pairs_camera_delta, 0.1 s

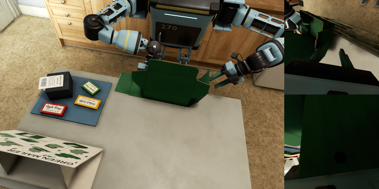R 16 -35 1000, -19 97 15, 97 21 -10, 2. L 352 -58 945, -70 42 58, 71 50 49, 52. Base. Camera 1714, 3 -59 -81

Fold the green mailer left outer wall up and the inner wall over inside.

R: position x=+1 y=+3 z=+5 rotation rx=-0.5 ry=-1.1 rz=+0.1 grip=-2 | L: position x=-38 y=+3 z=-18 rotation rx=-3.3 ry=-1.4 rz=-0.1 grip=+1
